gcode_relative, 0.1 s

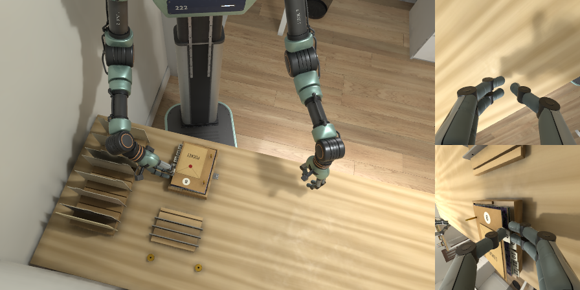R 463 -165 65, 21 60 -77, -27 -72 -64, 4, tips 0 -11 144, 12 10 146, -12 11 147. L 544 353 69, 9 -1 -100, -86 -50 -7, 9, tips 0 13 145, 12 -13 147, -12 -13 147. Base. Camera 909 -94 1245, -42 9 -90, 11 99 5

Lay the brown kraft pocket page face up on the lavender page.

T1 G91 G1 X-2.7 Y-3.8 Z12.9 A-1.1 B0.1 C0.5 S4.0
T2 G91 G1 X1.7 Y7.8 Z-0.5 A0.5 B0.1 C0.9 S8.6
